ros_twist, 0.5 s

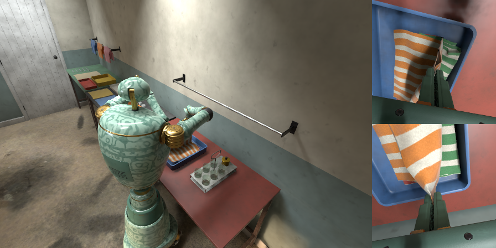R 559 -122 154, 12 -6 -99, 43 91 0, 3. L 339 -12 158, 12 -5 -99, 42 91 1, 3. Base. Camera -656 -632 1084, 76 35 -55, 43 -90 2

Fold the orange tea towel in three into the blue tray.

right_twist: {linear: {x: -0.029, y: -0.059, z: -0.016}, angular: {x: 0.00, y: 0.00, z: 0.00}}
right_gripper: {position: 0.000}
left_twist: {linear: {x: -0.027, y: -0.062, z: -0.014}, angular: {x: 0.00, y: 0.00, z: 0.00}}
left_gripper: {position: 0.000}
cmd_vel: {linear: {x: 0.000, y: 0.000}, angular: {z: 0.000}}
